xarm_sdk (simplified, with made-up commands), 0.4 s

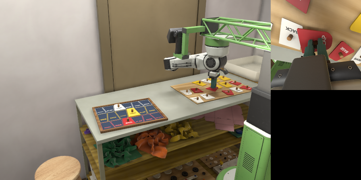R 514 -189 70, 0 0 -100, 46 -89 0, 12. Base. Camera -735 1030 762, 84 -38 -39, -42 -91 -3
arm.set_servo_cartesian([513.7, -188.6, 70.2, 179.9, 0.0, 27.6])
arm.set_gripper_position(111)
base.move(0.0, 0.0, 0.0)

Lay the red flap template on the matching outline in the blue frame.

arm.set_servo_cartesian([570.7, -104.8, 77.8, 180.0, -0.2, 12.7])
arm.set_gripper_position(1)
base.move(0.2, -0.1, 0.0)
